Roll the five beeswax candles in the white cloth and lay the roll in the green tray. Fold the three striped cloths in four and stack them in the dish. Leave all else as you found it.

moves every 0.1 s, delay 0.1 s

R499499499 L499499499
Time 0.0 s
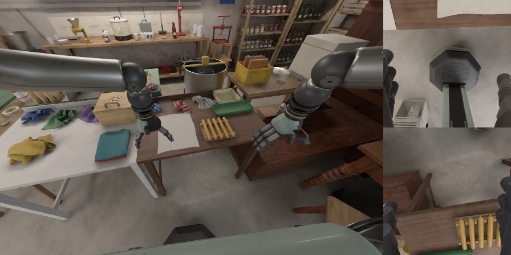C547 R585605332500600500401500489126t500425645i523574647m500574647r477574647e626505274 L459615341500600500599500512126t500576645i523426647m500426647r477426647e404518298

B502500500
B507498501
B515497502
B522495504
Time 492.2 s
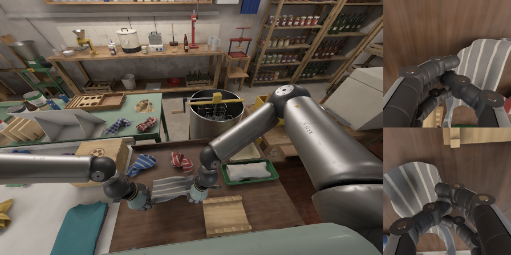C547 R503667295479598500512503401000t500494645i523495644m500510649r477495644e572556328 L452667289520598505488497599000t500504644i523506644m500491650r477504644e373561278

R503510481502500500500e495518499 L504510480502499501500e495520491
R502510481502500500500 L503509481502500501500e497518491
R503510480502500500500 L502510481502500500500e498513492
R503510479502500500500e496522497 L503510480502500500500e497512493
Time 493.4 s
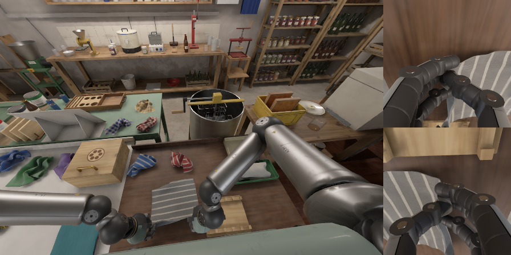C547 R505679274479598505511508401000t500494645i523495644m500510649r477495644e568582323 L455679268520598510488492599000t500504644i523506644m500491650r477504644e369578265

hold
hold
hold
R501497502 L500497502
R500494505 L500494505
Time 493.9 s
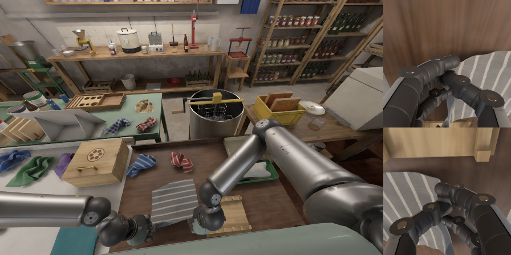C547 R505679274479598505511508401000t500494645i523495644m500510649r477495644e568582323 L455679268520598510488492599000t500504644i523505644m500491650r477504644e369578265

R500490509499500500500 L500491509499500500500
R500488513 L500488512
R499486516498499500500 L499486516498500500500
R498484517 L499484517
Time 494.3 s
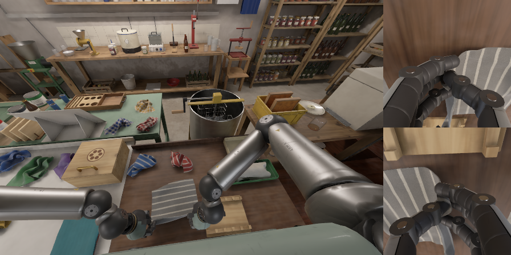C547 R505675278479598504512507401000t500494645i523495644m500510649r477495644e571575325 L454675272520598509488493599000t500504644i523505644m500491650r477504644e369574268

R499483518498500500500 L499483518498500500500
R499483518498500500500 L498483518498500500500
R499484517498500500500 L498484518498500500500
R499483518498500500500 L499484518498500500500
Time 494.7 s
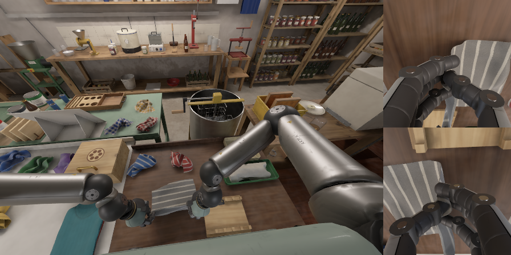C547 R504667287479598501512504401000t500494645i523495644m500510649r477495644e576567326 L453667281520598506488496599000t500504644i523505644m500491650r477504644e370567272

R499483518498500500500 L499484518
R499483518 L499483518498500501500
R498483518499500500500e507481501 L499483517
R498483517e505481501 L499482517
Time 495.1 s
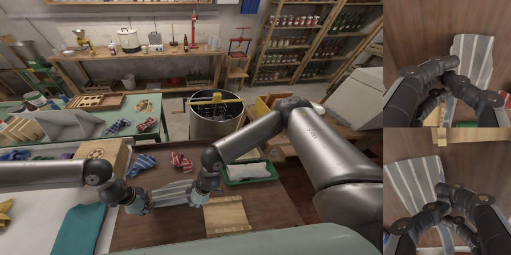C547 R503660295479598499512501401000t500494645i523495644m500510649r477495644e579559326 L452660289520598503488499599000t500504644i523505644m500491650r477504644e371561275

R498482516 L499482516e499485504
R499481516 L498482516e499485503
R499481516 L499481516e500486503
R499482516 L499482516
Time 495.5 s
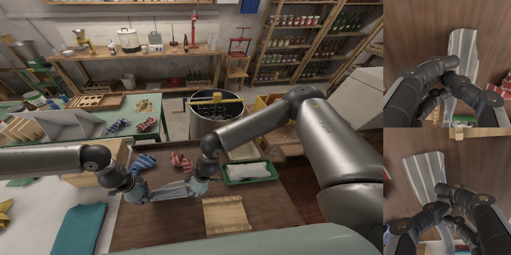C547 R502652302479598498512501401000t500494645i523495644m500510649r477495644e582552326 L451652296520598503487499599000t500504644i523505644m500491650r477504644e371555276

R499482516 L499482516
R499482516 L499482516
R498481516 L499481516
R498481516 L499481516
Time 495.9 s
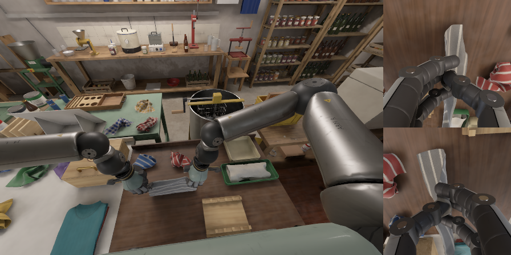C547 R501645310479598498512501401000t500494645i523495644m500510649r477495644e584546325 L450645304520598503488500599000t500504644i523505644m500491650r477504644e371551277

R499482516 L499482516
R499482517 L499483516
R498483518 L499483518
R498484519 L498484519
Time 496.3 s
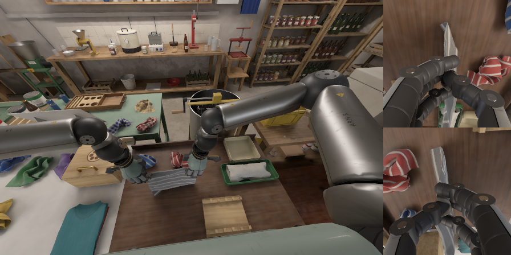C547 R500637318479598498513501401000t500494645i523495644m500510649r477495644e585541324 L450637311520598503488499599000t500504644i523505644m500491650r477504644e372547278

R499485519 L498485520
R499486519 L498486519e506490506
R499487518 L499487517e506490506
R499489515e497491499 L499489514
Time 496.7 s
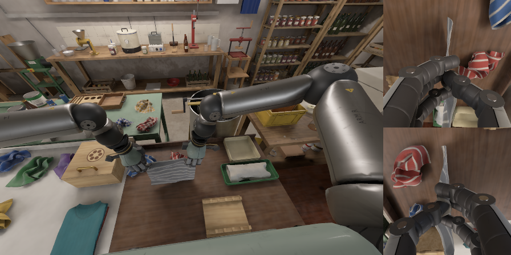C547 R499630326479598498513500401000t500494645i523495644m500510649r477495644e585537324 L448630320520598503488500599000t500504644i523505644m500491650r477504644e374542280

R499491511 L500491511
R499494506 L500494507
R500497503 L500496503
hold
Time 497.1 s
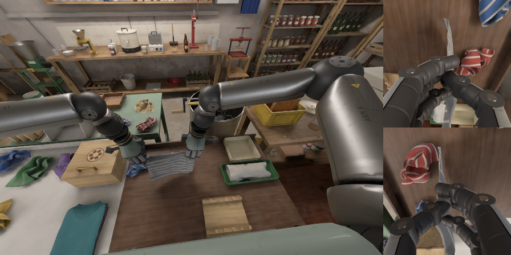C547 R499627331479598498513500401000t500494645i523495644m500510649r477495644e584534323 L448627325520598503488500599000t500504644i523505644m500491650r477504644e375541281

R501499499
hold
hold
hold
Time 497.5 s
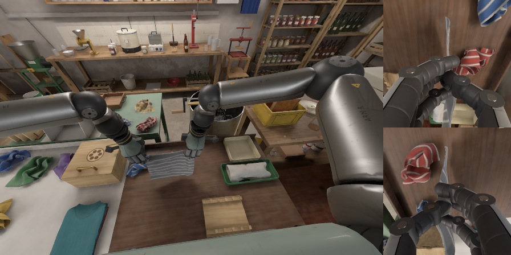C547 R499627331479598498513501401000t500494645i523495644m500510649r477495644e584534323 L448627325520598503488499599000t500504644i523505644m500491650r477504644e375541281

hold
hold
hold
hold
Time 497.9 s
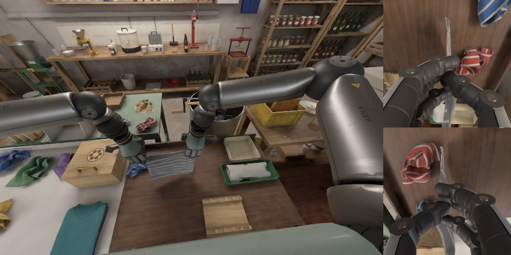C547 R499627331479598498512501401000t500494645i523495644m500510649r477495644e584534323 L448627325520598503488499599000t500504644i523505644m500491650r477504644e375541281

hold
R501502498 L501502498
R501506497 L501506497
R501510496500501500500 L501509496500501500500
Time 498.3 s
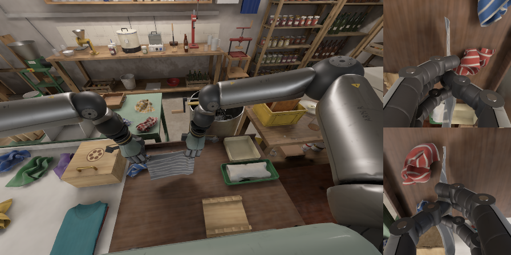C547 R499627331479598498512501401000t500494645i523495644m500510649r477495644e584535323 L448628325520598503488499599000t500504644i523505644m500491650r477504644e375541281

R501511494 L501511495
R501511490 L501511490
R502510485 L502510485500500499500
R502508482500500500500 L503508482
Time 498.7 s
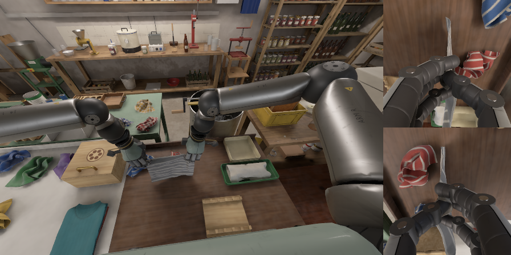C547 R499633328479598498512500401000t500494645i523495644m500510649r477495644e584538324 L448633322520598503488500599000t500504644i523505644m500491650r477504644e374544279

R503506481 L503506481
R503507482 L502506482
R503509483 L502509483
R502512484 L502512485
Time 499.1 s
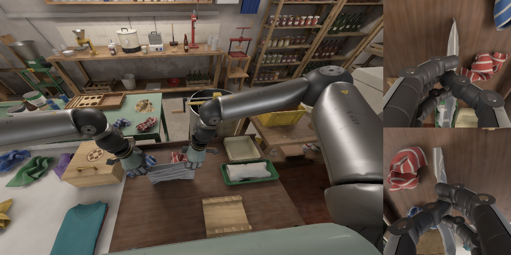C547 R500636320479598498511500401000t500494645i523495644m500510649r477495644e584541325 L449636314521598503488500599000t500504644i523505644m500491650r477504644e372547278

R502513486 L502513486
R502514486 L502513486
R502514486 L503513486e502504501
R502513486e496508501 L503513487e500505502
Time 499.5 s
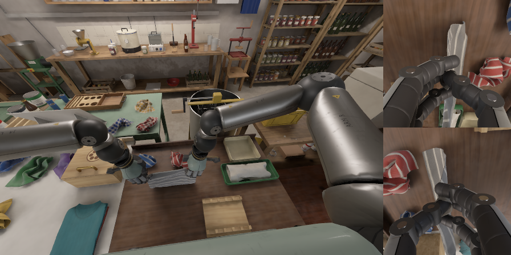C547 R501642314479598498511500401000t500494645i523495644m500510649r477495644e584546325 L450642308521598503488500599000t500504644i523505644m500491650r477504644e372550277

R503513486e496508501 L502513486
R502514486e497510502 L502514486
R502514487 L502514486
R502514487 L502514486
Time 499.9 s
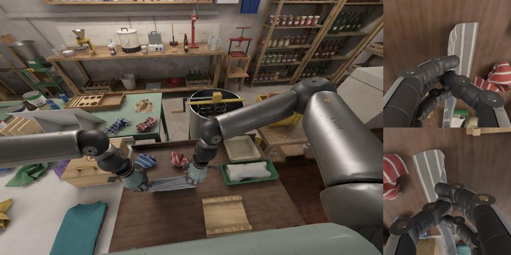C547 R501650309479598498512500401000t500494645i523495644m500510649r477495644e582551326 L450650303521598503488500599000t500504644i523505644m500491650r477504644e371554277

R503515486 L502515486
R502513486 L503512487
R502513486 L502512486
R502512485 L502512485
